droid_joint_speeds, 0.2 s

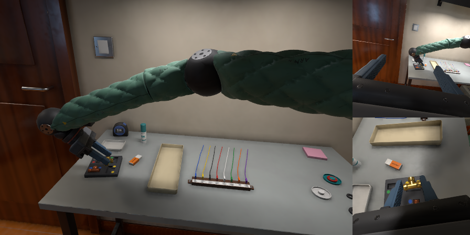R joints 88 -1 -118 49 -83 111 166, 889 0 68, -34 -62 -71, -88 48 1, 39. L joints 2 48 32 117 111 -62 139, 646 532 394, 67 -74 -7, -74 -67 -6, 110. Torso joints 667. Camera 268 198 495, 71 -59 -40, -63 -78 3

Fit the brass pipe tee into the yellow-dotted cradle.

[-0.11, -0.02, 0.06, -0.23, 0.10, 0.07, 0.18, 0.73, -0.01, -0.01, 0.00, 0.00, 0.00, 0.00, -0.01, 0.00, 0.007]
